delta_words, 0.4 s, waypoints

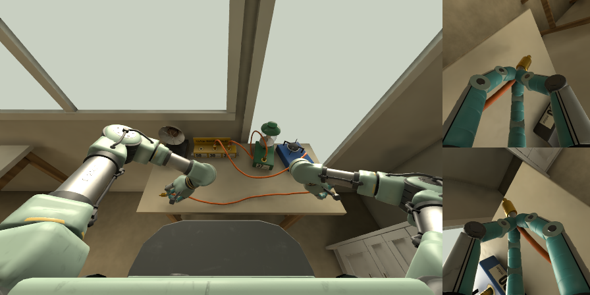R 464 629 297, 71 71 0, -71 71 0, 2, tips 0 -8 145, 9 2 147, -9 2 147. L -228 636 287, -71 71 0, -71 -71 -1, 1, tips 0 6 145, 9 -3 147, -10 -3 147. Base. Head 0 48. Camera 1524, 0 75 67, 100 0 0

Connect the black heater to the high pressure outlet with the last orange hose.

R left 6 up 8 tipaway 0 open 6t500510494i477490485m523490484 L left 1 up 5 near 1 tipaway 0 open 6t500489494i477511485m521510486 B500500500
